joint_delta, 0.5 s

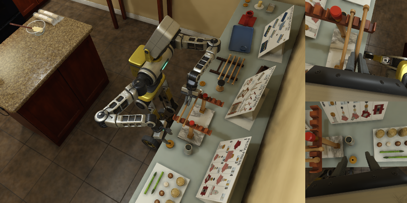R joints 90 108 -82 133 -92 70 17, 338 -389 263, 45 8 -89, 17 -98 0, 55. L joints 96 13 -90 110 -88 64 9, 332 -111 254, 1 -44 -90, -100 -3 0, 10. Torso joints 460. Base. Camera 633 -856 1572, -33 42 -84, 87 49 -10

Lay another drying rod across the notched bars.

L485502485499481489497490 B500500500
